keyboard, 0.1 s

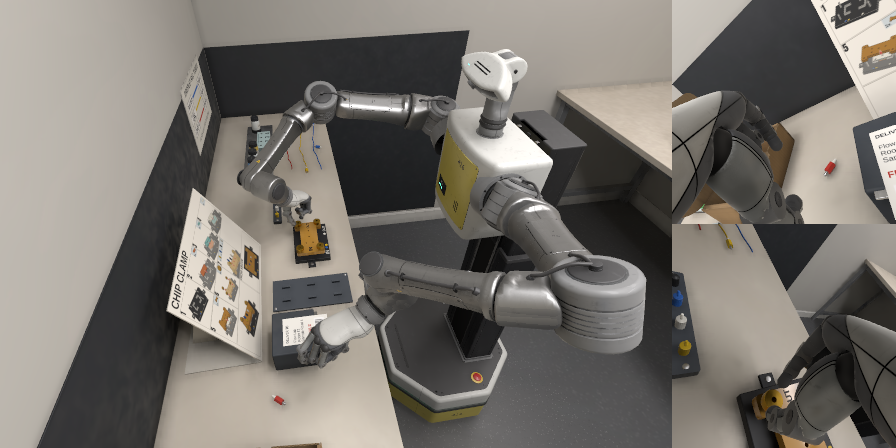R -148 823 930, 0 100 0, 61 0 79, 12, tips 15 30 133, 17 70 134, 7 47 79, -11 43 70. L -51 748 396, -30 94 -16, 83 34 45, 34, tips 14 -16 125, 16 -86 127, 7 -47 80, -11 -43 71. Base. Camera 891, -2 67 74, 100 2 0

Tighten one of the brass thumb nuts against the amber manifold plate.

R> f4 q4 x1
